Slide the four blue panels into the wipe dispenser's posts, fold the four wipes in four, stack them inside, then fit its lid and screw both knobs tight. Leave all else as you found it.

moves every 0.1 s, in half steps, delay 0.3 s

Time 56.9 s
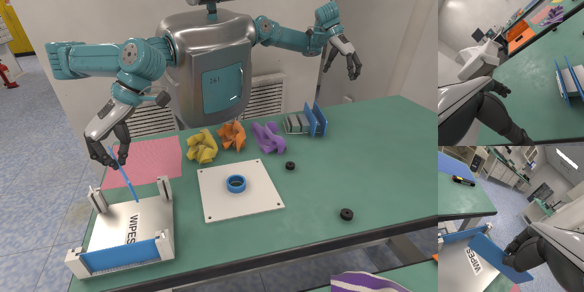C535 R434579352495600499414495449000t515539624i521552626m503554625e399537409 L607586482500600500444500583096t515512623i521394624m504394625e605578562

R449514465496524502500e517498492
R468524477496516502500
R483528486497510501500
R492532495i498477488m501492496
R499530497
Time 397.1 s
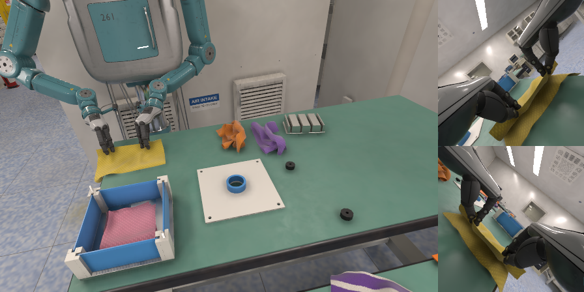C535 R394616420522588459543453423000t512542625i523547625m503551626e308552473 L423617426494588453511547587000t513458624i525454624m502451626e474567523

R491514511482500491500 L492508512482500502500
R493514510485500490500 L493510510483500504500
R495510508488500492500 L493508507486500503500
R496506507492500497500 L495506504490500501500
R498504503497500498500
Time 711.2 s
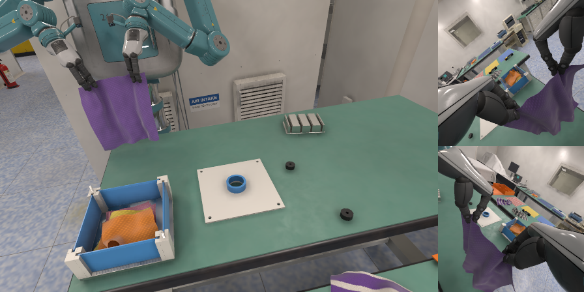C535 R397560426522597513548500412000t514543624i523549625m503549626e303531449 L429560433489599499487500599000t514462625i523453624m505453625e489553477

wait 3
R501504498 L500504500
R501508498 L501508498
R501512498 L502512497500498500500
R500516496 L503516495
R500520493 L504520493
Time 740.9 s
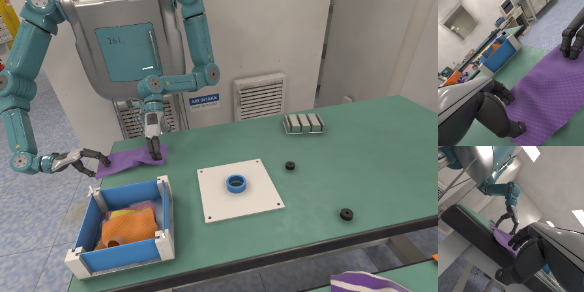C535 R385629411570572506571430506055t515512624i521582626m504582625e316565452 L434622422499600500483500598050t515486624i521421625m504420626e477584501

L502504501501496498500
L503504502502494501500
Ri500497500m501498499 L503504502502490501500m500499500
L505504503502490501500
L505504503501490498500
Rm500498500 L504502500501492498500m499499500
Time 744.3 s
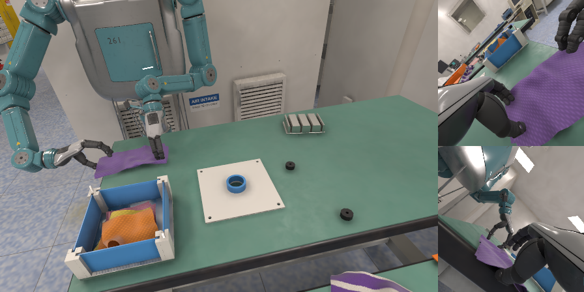C535 R391620412576565510564424508055t515512624i521582625m504581625e316564450 L435622422500600500472500596050t515486624i521421625m505421625e474585502

Lm500499501
hold
Rt500503500i500497500m501497500 Lt500503500i500497500m500496501
R498498499t500505500i500495500m501495500 L500500500t500506500i500493500m500491501
R497498498501498498500t500505500i500495500 L500496500i500494500m500490501
R497500498t500505500i500495500m500495500 L502490501500502500500t500504500m501491500
R497502498t500504500i500496500m500495500 L503482499
Rt500504500i500496500 L504476500500504500500m500501499
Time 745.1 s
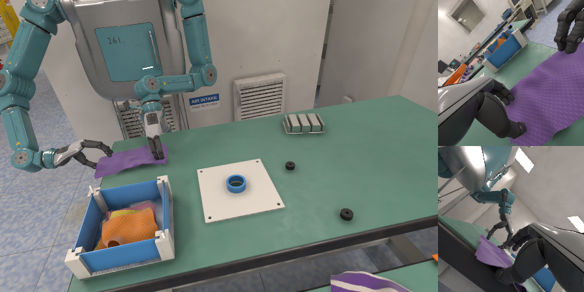C535 R391620412576565510564424508050t515514624i521579625m504579625e316564450 L434622422499600500472499596055t515488624i521418625m504418625e475584502

R496502500t500504500i500496500m500495500 L509470501500506500500m500504500e522496488
Rt500504500i500496500m500496500 L516468505498510499500e536494488
R496502500t500505500i500496500m500496500 L522466507498516499500
R496502500t500505500i500496500m500496500 L528464511497522501500m500501500
R496502500t500505500i500496500m500496500 L535460513497526501500
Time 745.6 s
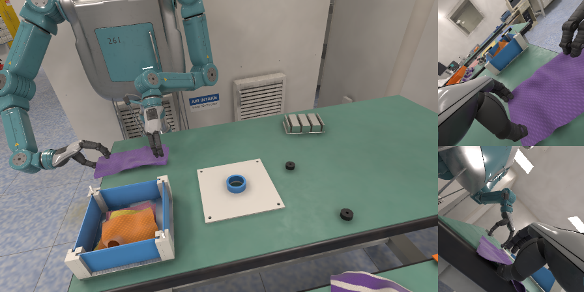C535 R390620411576564511563423509037t515520625i521573625m504572625e317564450 L435617422500600500475500597063t515492624i521415625m504412625e477584501

R496502500t500505500i500496500m500496500 L538460515497528501500
Rt500505500i500496500m500496500 L539460513496530500500
R496502500t500505500i500496500m500496500 L538464515496530500500
Rt500505500i500496500m500496500 L537468517497528501500
R497502498t500505500i500496500m500495500 L535472516499528502500
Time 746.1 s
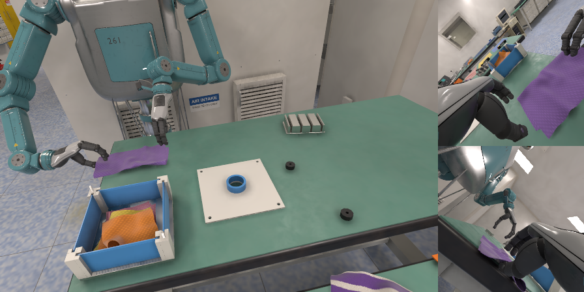C535 R389620411576564511563423508024t515527625i521567625m504566625e317564450 L443607425500600498495502600062t515492624i521415625m504414625e491581502

R497502498t500505500i500496500m500495500 L534476517499530502500
R496502500t499505500i500496500m500495500 L534480517499530502500
R497502501t499505500i500496500m500495500 L534482517499528502500
R496504500t500505500i500496500m500495500 L534484517497528501500
Rt500506500i500495500m500495500 L532484516497530501500
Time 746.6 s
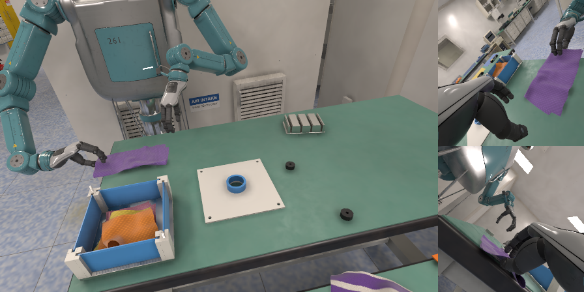C535 R388621411576564511563423509011t516534625i521561625m505559625e317564450 L453599429498600495522505597062t515492624i521415625m504414625e509573505

Rt500506500i500495500m500495500 L533484519500530500500
Rt500507500i500495500m500495500 L532482516499528502500
Ri500494499m500494499 L529484514499526502500
R499500502t500503499i500493499m500494499 L525486514499522502500
Rt500504498m500496498 L518490509500516500500
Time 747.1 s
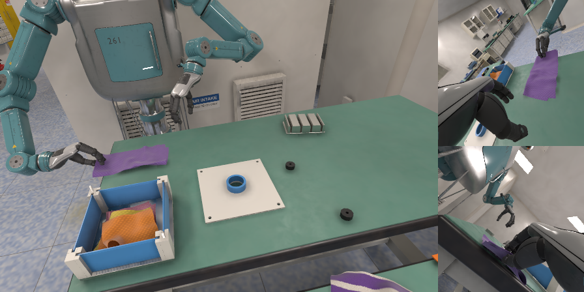C535 R387621411576564511563423509000t515540625i521555626m504553626e317565450 L462594434496600494548507588062t515492624i521415625m504414625e525560510

Rt501516496i499493498m500494497 L513494506500510500500
Rt502524493i498490496m500493496
Rt502529490i498487494m501491495
hold
L500500500
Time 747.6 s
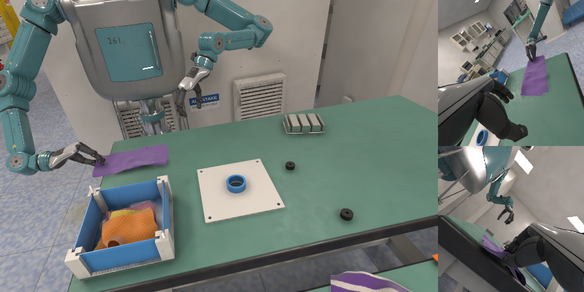C535 R387621411576564511563423509000t515538626i522551626m504551627e317564450 L467591437495600494562508578062t515492624i521415625m504414625e533548512

hold
R500498500499500502500
R501494498498500503500
R503486499498500506500
R504476500498500511500
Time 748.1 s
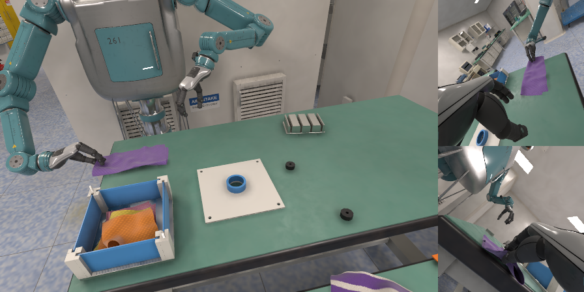C535 R387621411576564511564423509000t516542626i522554626m505551627e317564450 L468591437494600494562508578062t515492624i521415625m504414625e533548513

R508468503499498513500
R509460504496498517500
R511456502497498519500
R511452502497500519500
R509450504497500519500
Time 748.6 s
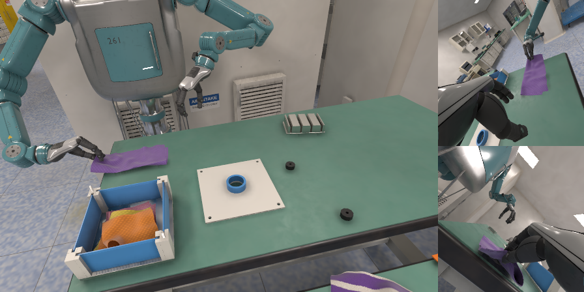C535 R388616411570571510570429510000t516542626i522554626m505551627e311560450 L467590437494600494562508578062t515492624i521415625m504414625e533548513

R509448504496500521500
R512446503496498524500
R512446503496498524500
R512444503495500526500
R509444504497500527500
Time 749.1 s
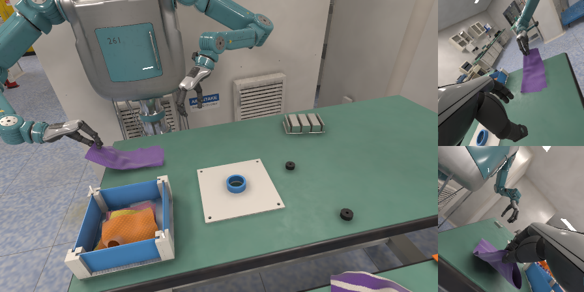C535 R390603412555583508582445513000t516542626i522554626m505551627e301549448 L467591437494600494562508578062t515492624i521415625m504414625e533548513

R511444505498500525500
R511444505496500524500
R511446505496500524500
R509448504498502522500
R511452502497500519500
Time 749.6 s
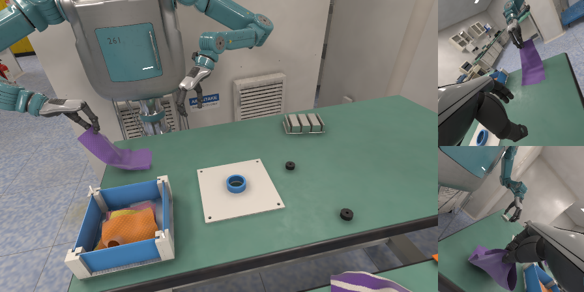C535 R393589413534594505593466515000t516542626i522554626m505551627e297534442 L467591437494600494562508578062t515492624i521415625m504414625e533548513

R509456504498500518500
R508458503499500516500
R506460502499500513500
R508460503499500513500
R508460503499500513500
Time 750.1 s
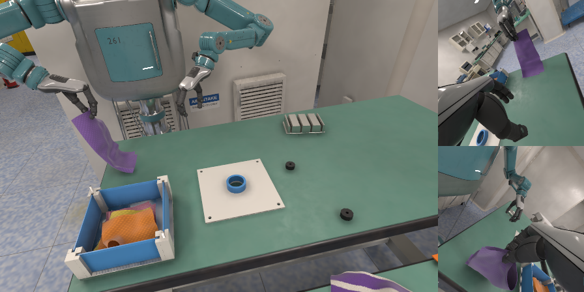C535 R395576413516599502598484515000t516542626i522554627m505551627e299523436 L468591437494600494562508578062t515492624i521415625m504414625e533548513

R508462503500500512500
R506466502498500511500
R505474503499500509500
R503482502498500506500
R502488501
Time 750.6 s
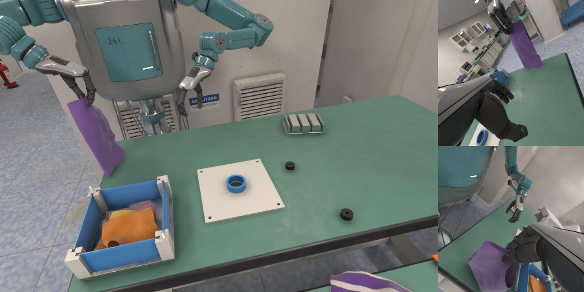C535 R396566414504600500599496515000t516542626i522554627m505551627e303516431 L468591437494600494562508578062t515492624i521415625m504414625e533548512

R500494500501500503500
hold
R501500498500500500500
Re500492500
R500500500
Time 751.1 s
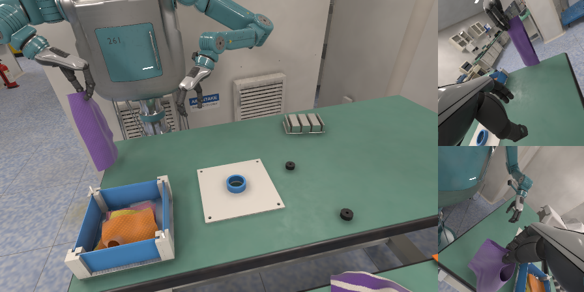C535 R396562414500600500599500515000t516542626i522554627m505551627e305513430 L467590437494600494562508578062t515492624i521415625m504414625e533548513

hold
hold
hold
hold
hold
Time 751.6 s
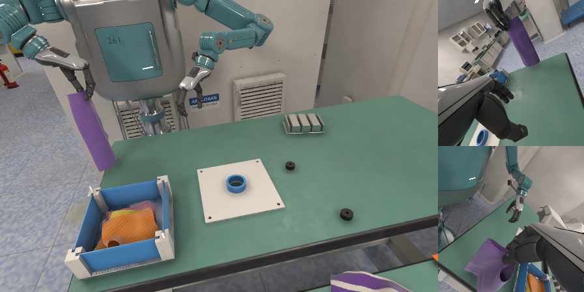C535 R397562414500600499599500515000t516542626i522554627m505551627e305512430 L468591437494600494562508578062t515492624i521415625m504414625e533548513

hold
hold
hold
hold
hold
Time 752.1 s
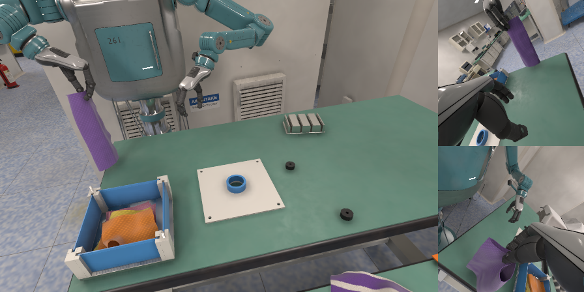C535 R397562414500600499599500515000t516542626i522554627m505551627e305512430 L468591437494600494562508578062t515492624i521415625m504414625e533548513

hold
hold
hold
hold
hold
hold
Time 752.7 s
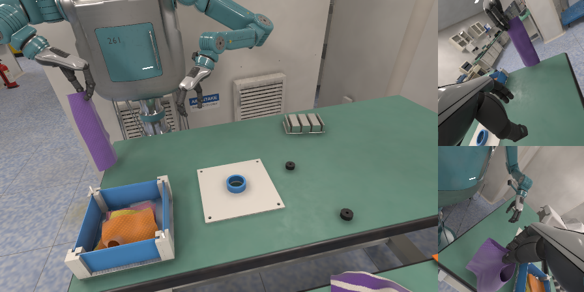C535 R397562414500600499599500515000t516542626i522554627m505551627e305512430 L467591437494600494562508578062t515492624i521415625m504414625e533548513

R503502502
R506506502
R512510503
R518512502
R522516502
R524518504
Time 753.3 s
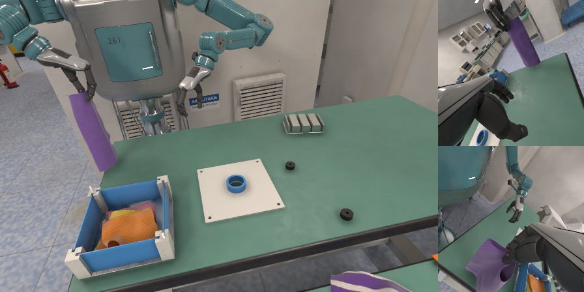C535 R397563414500600499599500515000t516542626i522554627m505551627e306512429 L468591437494600494562508578062t515492624i521415625m504414625e533548513

R527518506
R529518507
R532518506
R532518506501500498500
R532518506
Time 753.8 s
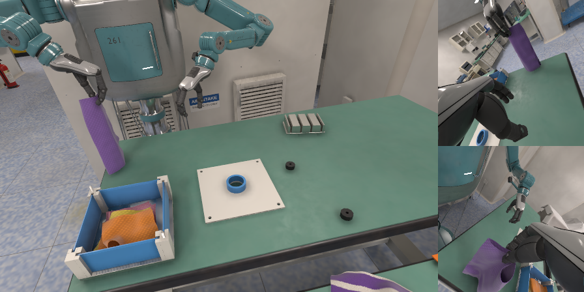C535 R404567416500600500599500515000t516542626i522554627m505551627e310514426 L467591437495600494562508578062t515492624i521415625m504414625e533548513

R533520507
R534522506499500497500
R536524507
R536524507500500496500
R536526507500500496500
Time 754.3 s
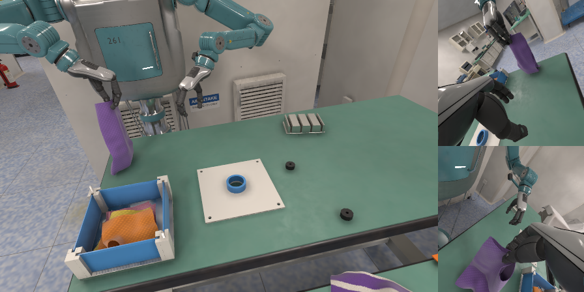C535 R412573417500600500599499515000t516542626i522554627m505551627e318517423 L467590437495600494562508578062t515492624i521415625m504414625e533548513

R536528507500500496500
R538526508500500496500
R535528508500500496500
R533528507e530512493
R533530507500500496500
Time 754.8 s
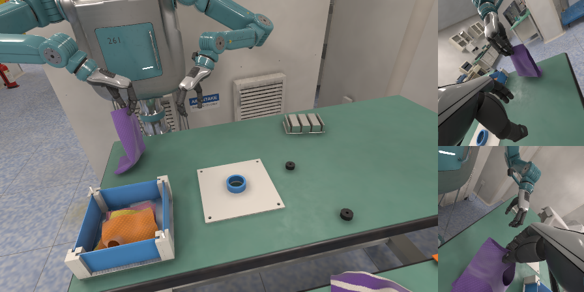C535 R422580419504600501599496515000t516542626i522554627m505551627e326522420 L467591437495600494562508578062t515492624i521415625m504414625e533548513

R534530506
R532532506500500496500
R532530506
R530530505500500496500
R527532506499500494500
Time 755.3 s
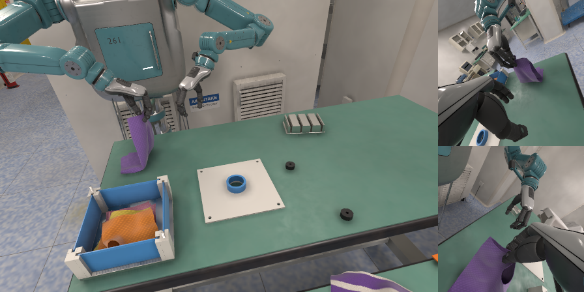C535 R432587421507600502599493515000t516542626i522554627m505551627e334527419 L468591437494600494562508578062t515492624i521415625m504414625e533548512

R519532503499500494500
R512532503500500496500
R501530498500500496500
R493530500502500494500
R485526497501500491500
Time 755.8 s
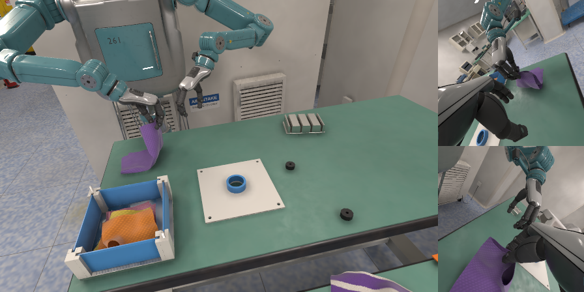C535 R438596422511599502598489516000t516542626i522554627m505551627e340534420 L468590437494600494562508578062t515492624i521415625m504414625e533548513

R479522496501500491500
R473516494502500489500
R468514494500500488500
R468514494501500487500
R468512494503500485500
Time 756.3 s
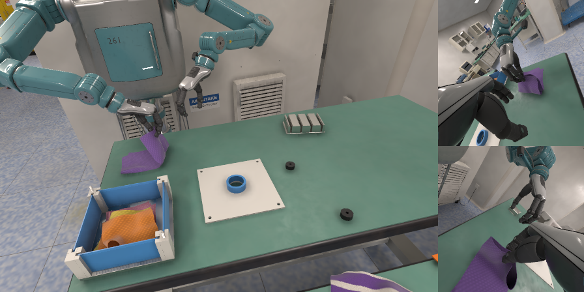C535 R436602422517598503597482515000t516542626i522554627m505551627e337539422 L467590437494600494562508578062t515492624i521415625m504414625e533548513

R467514493503500485500
R467514493503500485500
R467516495503500485500
R468516494504500483500
R470516495502500482500
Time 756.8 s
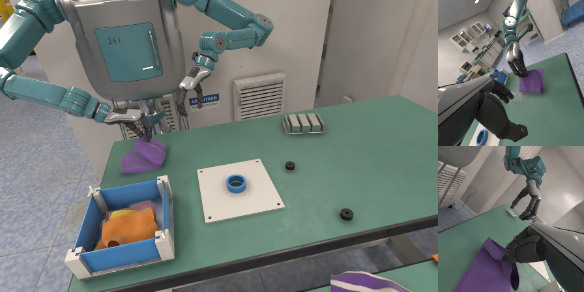C535 R427606420530595504594470515000t516542626i522554626m505551627e326545428 L468591437494600494562508578062t515492624i521415625m504414625e533548513

R470516495502500482500
R473516494503500485500
R479514496503500488500
R485510497501500491500
R489506498500500493500
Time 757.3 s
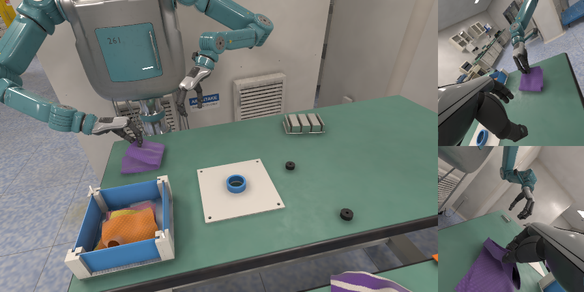C535 R420610419544589507588455514000t516542626i522554626m505551627e318554438 L467591437494600494562508578062t515492624i521415625m504414625e533548513

R494502498
hold
hold
hold
R500502500
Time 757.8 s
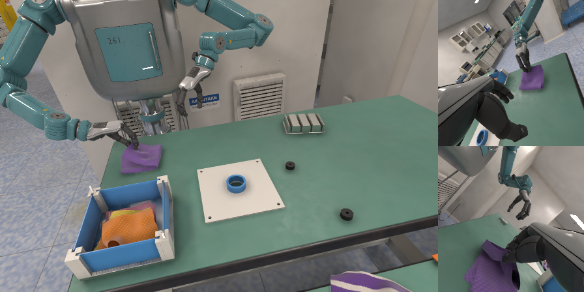C535 R417611418550586507585450513000t516542626i522554626m505551627e316558443 L467590437494600494562508578062t515492624i521415625m504414625e533548513

R498504499501500498500
R495506497500498496500
R492508495502498494500
R490512493503498492500
R490514493502498489500
R490514493502498489500
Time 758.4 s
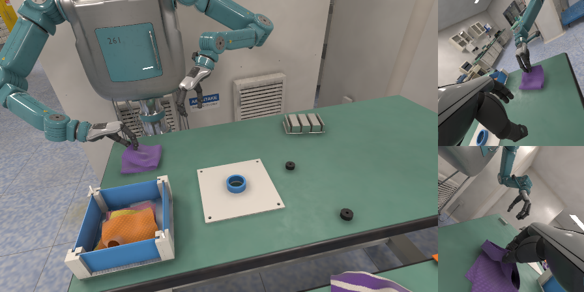C535 R416612418551586508585448514000t516542626i522554626m505551627e316559444 L468591437494600494562508578062t515492624i521415625m504414625e533548513

R490514493501500491500
R490514493501500491500
R490512493501500491500
R489510495501498491500
R491512496503498492500
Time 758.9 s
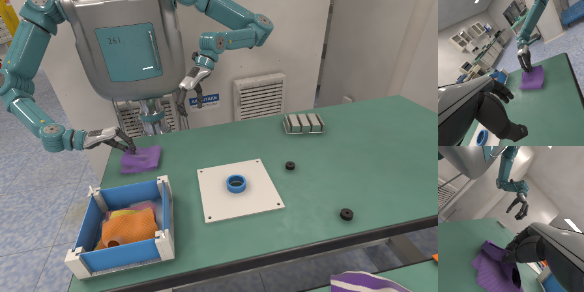C535 R414615416558581510580441514000t516542626i522554626m505551627e318563447 L467591437494600494562508578062t515492624i521415625m504414625e533548513

R492510495502498494500
R493508496502498494500
R495506497
R497504498
hold
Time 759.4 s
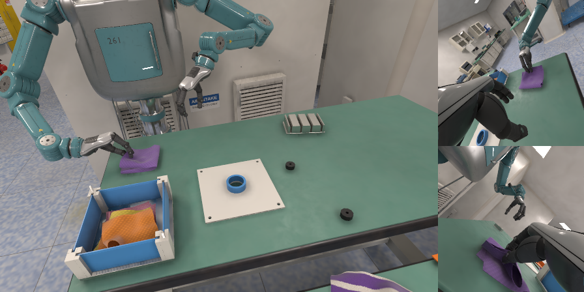C535 R411618415564576512575435514000t516542626i522554626m505551627e321566449 L468591437494600494562508578062t515492624i521415625m504414625e533548513

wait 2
R498500499
R496500500
R494500498499500497500
R496500500
hold
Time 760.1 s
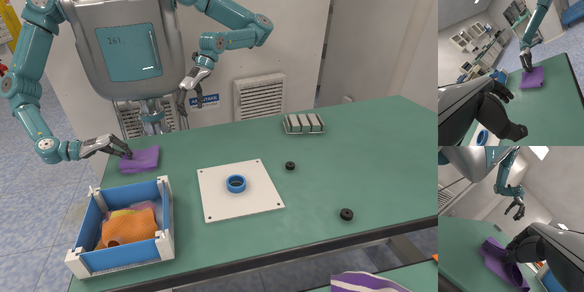C535 R410619414565575513574434514000t516542626i522554626m505551627e322566449 L468591437494600494562508578062t515492624i521415625m504414625e533548513

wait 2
Rt501518493i498489495m499495496
Rt500501498i499502499m499506498
R500498500t500491498i499512500m499514499
Rt500485499i500515500m500516500
Rt500483499i500512499m500513500
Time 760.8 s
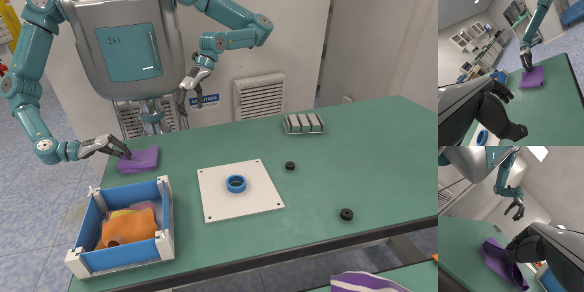C535 R410619414566574513573433514000t515542626i522554626m505551626e322567449 L467591437494600494562508578062t515492624i521415625m504414625e533548513

Rt500490500i500505499m500505500
hold
Ri500499500
hold
R500498500
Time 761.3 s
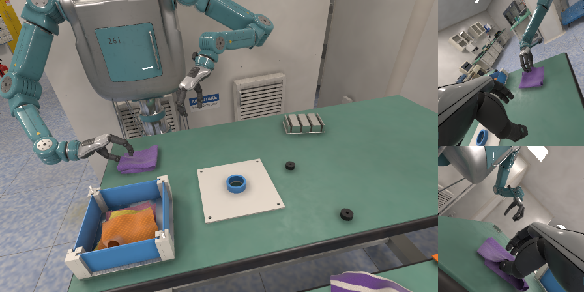C535 R410619414566574513573433514026t515527624i521568625m504568625e322566449 L468591437494600494562508578062t515492624i521415625m504414625e533548513

R500496500
R498494499
R496494500
R496494500
R494496498
R489496498
